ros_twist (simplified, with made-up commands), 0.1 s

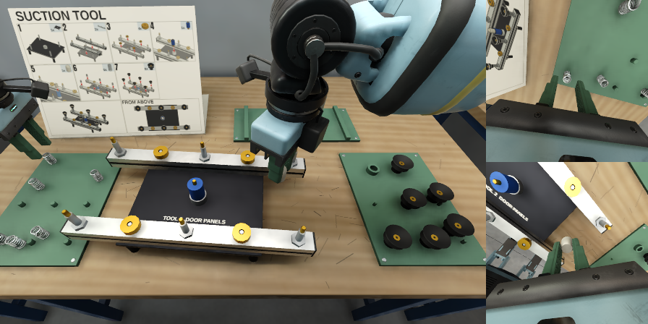R 429 -61 994, 0 0 -100, 80 -60 0, 21. L 558 464 910, 0 0 -100, -100 -7 0, 33. Base. Head 0 50. Camera 200 0 1282, 65 0 -76, 0 -100 0

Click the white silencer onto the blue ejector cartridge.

right_twist: {linear: {x: 0.005, y: 0.231, z: 0.000}, angular: {x: 0.00, y: 0.00, z: 0.00}}
right_gripper: {position: 0.000}
left_twist: {linear: {x: 0.000, y: 0.000, z: 0.000}, angular: {x: 0.00, y: 0.00, z: 0.00}}
left_gripper: {position: 0.033}
cmd_vel: {linear: {x: 0.000, y: 0.000}, angular: {z: 0.00}}
head: {pan: 0.00, tilt: 0.00}
